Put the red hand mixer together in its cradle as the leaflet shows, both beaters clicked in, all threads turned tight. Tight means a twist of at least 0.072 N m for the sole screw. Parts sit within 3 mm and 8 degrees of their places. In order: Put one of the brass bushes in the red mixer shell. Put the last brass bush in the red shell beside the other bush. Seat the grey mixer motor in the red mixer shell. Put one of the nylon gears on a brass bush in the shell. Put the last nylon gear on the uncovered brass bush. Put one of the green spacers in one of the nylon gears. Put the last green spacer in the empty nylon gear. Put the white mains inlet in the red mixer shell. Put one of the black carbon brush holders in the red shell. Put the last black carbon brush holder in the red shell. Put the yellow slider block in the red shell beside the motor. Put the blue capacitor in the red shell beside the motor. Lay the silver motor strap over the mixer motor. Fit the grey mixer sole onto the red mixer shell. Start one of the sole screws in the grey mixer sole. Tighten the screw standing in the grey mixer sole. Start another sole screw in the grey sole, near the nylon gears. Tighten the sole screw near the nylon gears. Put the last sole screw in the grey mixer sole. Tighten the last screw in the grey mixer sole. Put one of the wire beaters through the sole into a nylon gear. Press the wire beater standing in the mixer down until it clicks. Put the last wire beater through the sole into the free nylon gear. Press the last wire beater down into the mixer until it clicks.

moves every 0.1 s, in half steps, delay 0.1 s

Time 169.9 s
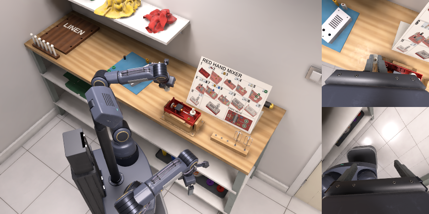C552 R522857413500600500530500405110e462800364 L505828542515590541594500465012e421795528

L575498401
L572504405
L573512403
L566518407
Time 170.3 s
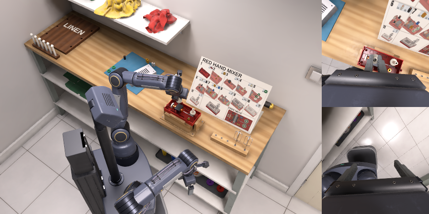C552 R522857413500600500530500405110e462800363 L521829520515590541594500466012e445796531

L555532419
L541542441
L521542466
L505532487
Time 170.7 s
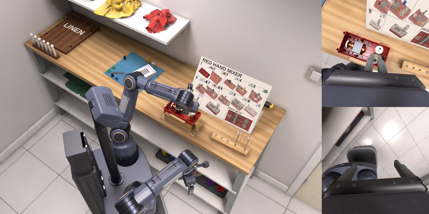C552 R522857413500600500530500405110e462800364 L531837507515590541594500466012e459798527

L498518500
hold
L498500502
hold
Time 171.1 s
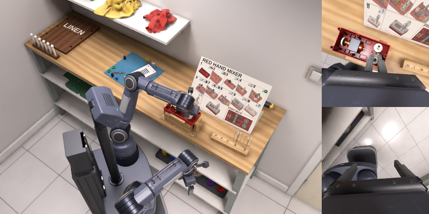C552 R522857413500600500530500405110e462800364 L531840506515590541594500465012e459798527

hold
hold
L496498501
hold
hold
L498500502
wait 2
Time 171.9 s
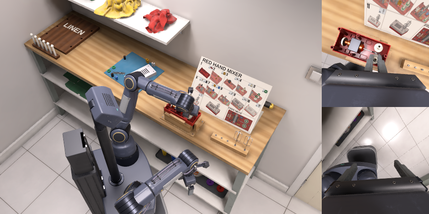C552 R522857413500600500530500405110e462800364 L531840507515590541594500465012e459798527

hold
L496500501
L496502501
L498502500
L498504500
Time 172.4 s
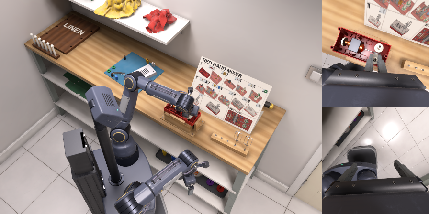C552 R522857413500600500530500405110e462800364 L530841507515590541594500465012e458798527

L498504500
L498504502
L498506502
L498506502
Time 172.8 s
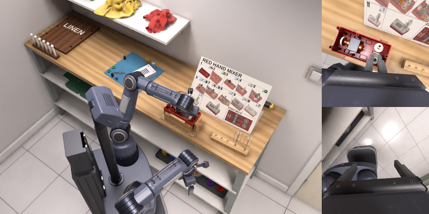C552 R522857413500600500530500405110e462800364 L531842507515590540594500465012e458798528

L498506502
L498506500e503504507
L498504500
L498504500
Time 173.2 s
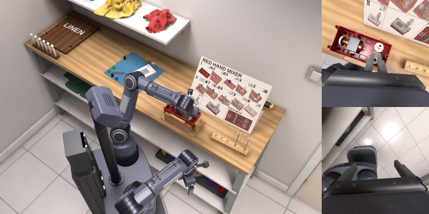C552 R522857413500600500530500405110e462801364 L531843507515590541594500465012e459798528

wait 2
L496500501500500500510
L496500501500500500506
hold
L498500500
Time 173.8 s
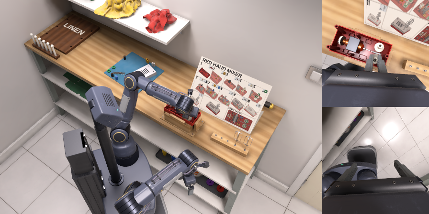C552 R522857413500600500530500405110e462800364 L530844507515590541594500465015e458798528

L498496500
L498484500
L498470500
L498466502
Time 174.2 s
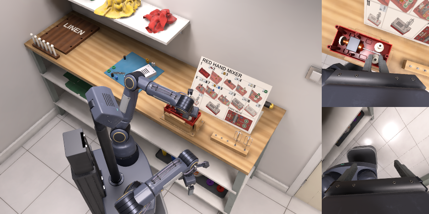C552 R522857413500600500530500405110e462800364 L530842507515590541594500465018e459798528

L496468501
L491472506
L485476515498502500500
L469478530498502502500
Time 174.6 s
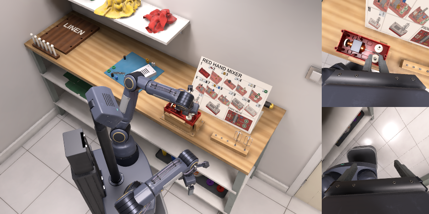C552 R522857413500600500530500405110e462800364 L530835508515590540594500465018e457798528

L452478545498502502500
L434482562496502501500
L422488574493504503500
L414492582493504503500
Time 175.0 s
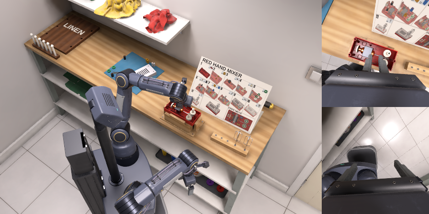C552 R522857413500600500530500405110e462801364 L518831519515592537593500463018e438795531

L414496582493504503506
L414500582493504503500
L414502582493504505512
L417504579491504504500
